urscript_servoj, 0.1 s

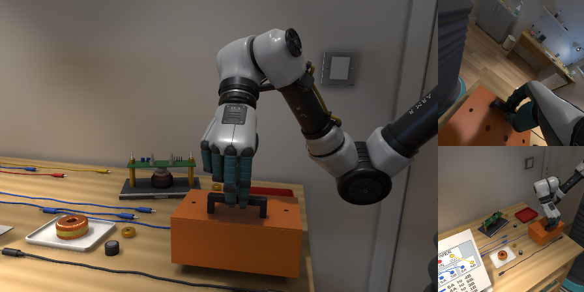R joints 23 28 127 74 -113 -33, 405 -197 950, 0 0 -100, 21 98 0, 7, tips 14 35 124, 22 57 126, 6 58 125, -11 43 56, -22 42 51. Torso joints 322. Base. Camera 454 262 1138, -4 -97 -23, -100 3 3
servoj([0.4082, 0.4813, 2.2084, 1.2906, -1.9660, -0.5710])
rq_move(236)
set_thumb([0.014, 0.035, 0.124])
set_index([0.022, 0.057, 0.126])
set_middle([0.006, 0.058, 0.125])
set_ring([-0.011, 0.043, 0.056])
set_little([-0.022, 0.042, 0.051])
set_torso([0.322])
set_base([0.000, 0.000, 0.0000])

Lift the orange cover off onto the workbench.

servoj([0.4029, 0.4755, 2.2135, 1.2743, -1.9670, -0.5702])
rq_move(255)
set_thumb([0.019, 0.076, 0.100])
set_index([0.019, 0.034, 0.115])
set_middle([0.005, 0.037, 0.114])
set_base([0.000, 0.000, -0.0002])
